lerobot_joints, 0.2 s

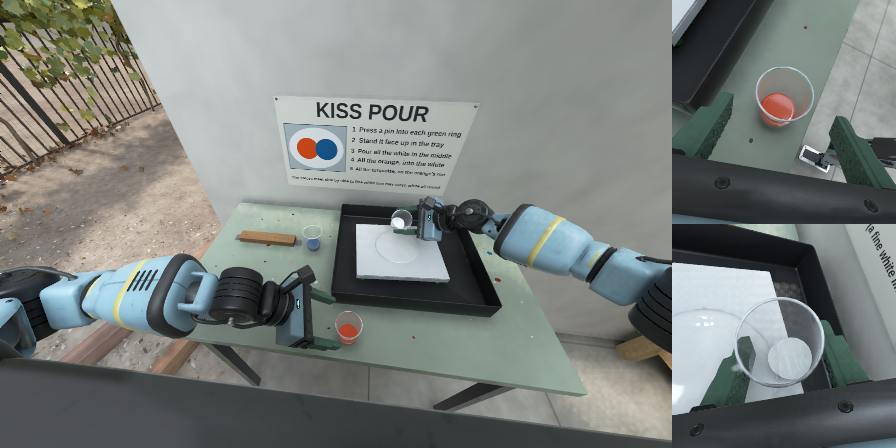R joints 86 38 -89 73 -61 27 87, 644 -132 111, 45 70 -55, 81 -6 59, 54. L joints 72 50 -86 133 -126 43 -170, 325 38 103, 16 -70 -69, -97 -24 1, 85. Torso joints 492. Base. Head 6 44. Camera 129 9 580, 72 7 -69, 10 -99 0
{"right_j1.pos": 85.7, "right_j2.pos": 37.6, "right_j3.pos": -89.5, "right_j4.pos": 73.0, "right_j5.pos": -61.2, "right_j6.pos": 26.8, "right_j7.pos": 86.8, "right_grip.pos": 49, "left_j1.pos": 71.5, "left_j2.pos": 49.5, "left_j3.pos": -86.5, "left_j4.pos": 133.1, "left_j5.pos": -126.2, "left_j6.pos": 43.1, "left_j7.pos": -170.0, "left_grip.pos": 78, "t1.pos": 492.0, "forward.pos": 0.0, "left.pos": 0.0, "turn_left.pos": 0.0, "pan.pos": 6.0, "tilt.pos": 44.0}

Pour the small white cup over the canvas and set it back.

{"right_j1.pos": 91.1, "right_j2.pos": 37.4, "right_j3.pos": -96.7, "right_j4.pos": 73.9, "right_j5.pos": -60.8, "right_j6.pos": 26.7, "right_j7.pos": 107.2, "right_grip.pos": 48, "left_j1.pos": 71.5, "left_j2.pos": 49.5, "left_j3.pos": -86.5, "left_j4.pos": 133.1, "left_j5.pos": -126.2, "left_j6.pos": 43.1, "left_j7.pos": -170.0, "left_grip.pos": 78, "t1.pos": 492.0, "forward.pos": -0.1, "left.pos": 0.1, "turn_left.pos": 0.0, "pan.pos": 6.1, "tilt.pos": 44.1}
